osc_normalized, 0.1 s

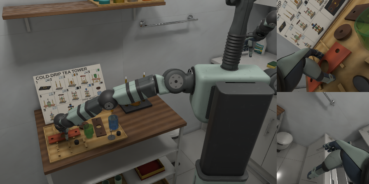R 418 -236 428, 0 0 -100, 100 0 0, 81, tips 13 -10 103, 18 89 104, 3 90 105, -11 90 102. L 167 777 23, -1 0 -100, -89 -46 0, 63, tips 13 -1 104, 20 -77 105, 5 -77 105, -8 -34 55. Base. Camera -768 360 879, 85 1 -52, 1 -100 0

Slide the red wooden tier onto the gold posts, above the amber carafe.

[0.000, 0.000, 0.000, 0.000, 0.000, 0.000, -1.00, 0.000, 0.000, 0.000, 0.000, 0.000, 0.000, 0.000, 0.000, 0.000, 0.000, 0.000, 0.000, 0.000, 0.000, 0.000, 0.000, 0.000, 0.000, -0.35, 0.000, -0.007, 0.000, 0.000, 0.010, 0.000, 0.000, 0.015, 0.000, 0.000, 0.000, 0.000, 0.000, 0.000, 0.000]
